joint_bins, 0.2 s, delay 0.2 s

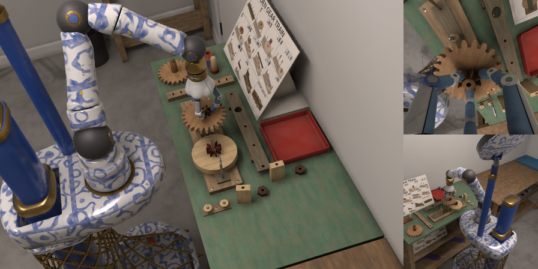R joints -84 31 -83 122 37 59 39, 400 98 999, 0 0 -100, 52 -85 0, 28, tips 0 -21 145, 22 12 146, -18 9 145. Torso joints 544. Base. Camera 268 -951 2092, 7 66 -75, 96 -25 -13

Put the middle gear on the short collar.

134 131 136 131 133 122 125 24 128 128 128 128 128 128 128 128 128 128 128 128 128
